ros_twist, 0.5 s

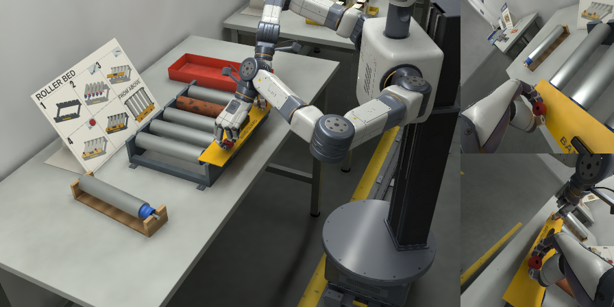R 469 9 117, 0 1 -100, 43 90 1, 22, tips 16 27 124, 24 64 125, 6 65 125, -10 43 56, -22 41 51. L 594 213 117, 0 0 -100, -76 -65 0, 23, tips 16 -27 124, 24 -65 125, 6 -65 124, -10 -43 56, -22 -41 51. Base. Camera 629 1476 1032, -2 -80 -60, -100 7 -5

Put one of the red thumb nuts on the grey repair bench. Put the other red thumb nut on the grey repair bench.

right_twist: {linear: {x: -0.013, y: -0.031, z: 0.045}, angular: {x: -0.01, y: 0.00, z: -0.38}}
right_gripper: {position: 0.008}
right_thumb: {thumb_x: -0.002, thumb_y: -0.014, thumb_z: 0.008}
right_index: {index_x: 0.001, index_y: 0.007, index_z: 0.004}
right_middle: {middle_x: 0.000, middle_y: 0.008, middle_z: 0.005}
right_ring: {ring_x: 0.000, ring_y: 0.000, ring_z: 0.000}
right_little: {little_x: 0.000, little_y: 0.000, little_z: 0.000}
left_twist: {linear: {x: 0.061, y: 0.071, z: 0.045}, angular: {x: 0.00, y: 0.00, z: -0.25}}
left_gripper: {position: 0.008}
left_thumb: {thumb_x: -0.001, thumb_y: 0.007, thumb_z: 0.003}
left_index: {index_x: 0.000, index_y: -0.002, index_z: 0.001}
left_middle: {middle_x: 0.000, middle_y: -0.003, middle_z: 0.001}
left_ring: {ring_x: 0.000, ring_y: 0.000, ring_z: 0.000}
left_little: {little_x: 0.000, little_y: 0.000, little_z: 0.000}
cmd_vel: {linear: {x: 0.000, y: 0.000}, angular: {z: 0.000}}
